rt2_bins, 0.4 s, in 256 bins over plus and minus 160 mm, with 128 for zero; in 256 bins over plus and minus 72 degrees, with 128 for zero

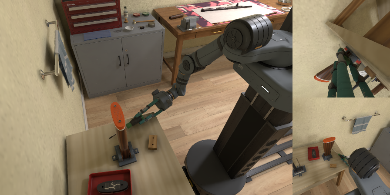R 543 -143 47, 91 39 -11, -10 -3 -99, 37. Base. Camera 656 417 777, -19 -68 -71, -96 27 0

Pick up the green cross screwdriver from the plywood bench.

0 128 128 146 128 128 128 255 128 128 128
